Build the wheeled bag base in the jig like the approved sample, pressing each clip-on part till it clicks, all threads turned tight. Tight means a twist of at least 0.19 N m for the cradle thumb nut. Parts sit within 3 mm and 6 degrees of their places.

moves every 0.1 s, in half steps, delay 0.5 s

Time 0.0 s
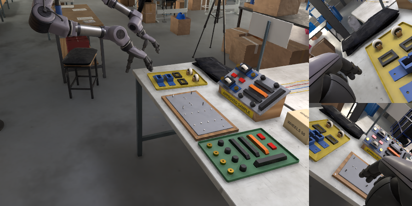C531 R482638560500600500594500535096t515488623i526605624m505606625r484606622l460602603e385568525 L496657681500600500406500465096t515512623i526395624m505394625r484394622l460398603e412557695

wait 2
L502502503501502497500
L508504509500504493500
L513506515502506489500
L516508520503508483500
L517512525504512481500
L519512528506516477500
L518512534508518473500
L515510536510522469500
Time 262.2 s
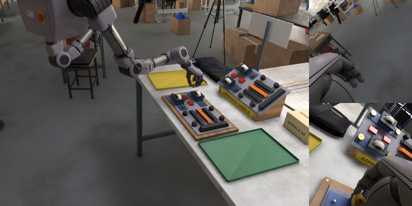C531 R561674593500600500599500516017t515531624i522562625m505563625r488543555l472540551e474623537 L409643668500600500495500400059t515491624i524416625m505416625r489460566l473462560e376633579

hold
R500500498498500498500
R496504502494500497500
R495508507488500495500
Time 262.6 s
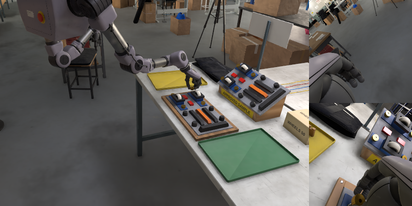C531 R561681597499600500598501521017t515530624i522562625m505563625r488543555l472540551e475621540 L409643667500600500495500400059t515491624i524416625m505416625r489460566l473462560e376633579

R497508506
R498510502
R500512500
R500512500
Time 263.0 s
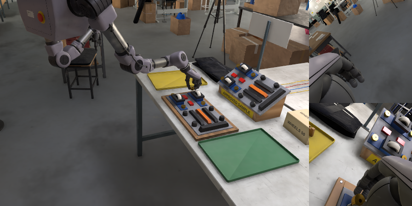C531 R561681597500600500598500521017t515530624i522562625m505563625r488543555l472540551e475621540 L409643667500600500495500400059t515491624i524416625m505416625r489460566l473462560e376633579

R500510502
R500512498
R500512498
R500512500
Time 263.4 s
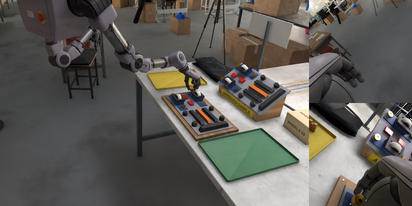C531 R560683598502600494598499521017t515530624i522562625m505563625r488543555l472540551e475620543 L409643668500600500495500400059t515491624i524416625m505416625r489460566l473462560e376633579

R498512500
R500500500
hold
hold
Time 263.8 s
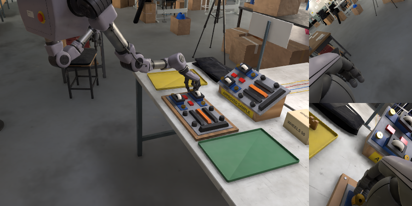C531 R561686598502600494598499521017t515530624i522562625m505563625r488543555l472540551e476619543 L409643667500600500495500400059t515491624i524416625m505416625r489460566l473462560e376633579

hold
hold
Rm500492497
R504500500t501508498i500497499m500496499
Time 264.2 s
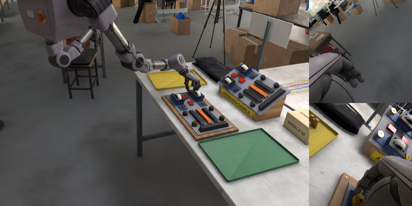C531 R561687598502600494598499521017t515530624i522561625m505563625r488543555l472540551e476619543 L409643667500600500495500400059t515491624i524416625m505416625r489460566l473462560e376633579

R508500499500498500500t500499500i500501500m500499500
R510500499504492502500m500501500
R512498499506486501500m500502500
R512498497508482501500t500502499i500502500
R512498497508482503500t500502499i500502500m500503500
R513500507504488502500t499500499i501506500m500506500r500499501l500500501
R516500517t499499499i501507500m500506500r500499505l500499504
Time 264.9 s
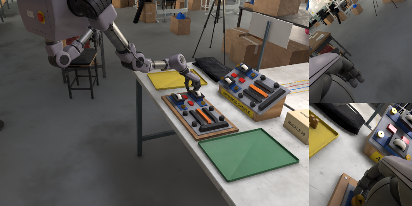C531 R561687598502600495597499522020t515527625i522562625m505562625r488543555l472540551e477619544 L409643667500600500495500400059t515491624i524416625m505416625r489460566l473462560e376633579

R520498520i501507500m500505500r500498507l501497505
R526498518t500505499r500498508l501498506
R529496511t500509499r500499505l500499505
R530496503t499513499r500499504
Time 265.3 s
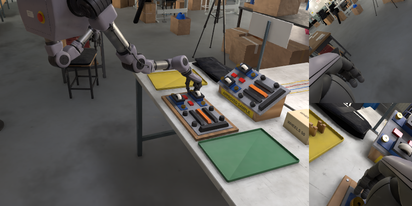C531 R563687598500600500594500534028t516522625i522564625m505565625r488543555l472540551e478620540 L409643667500600500495500400059t515491624i524416625m505416625r489460566l473462560e376633579

R529496489t497515499l500500502
R522496478t496513499
R511500471
R495504470t495501500
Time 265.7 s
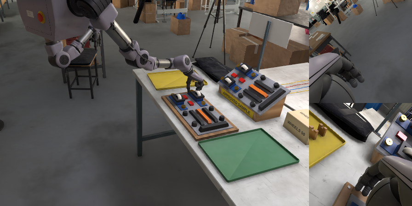C531 R565687602499600500594501535044t516512625i523571625m505571625r489541563l473537556e482615545 L409643667500600500495500400059t515491624i524416625m505416625r489460566l473462560e376633579

R484504477t497497500
R478504482t498494501
R475504488t499490502
R472504497t500487502
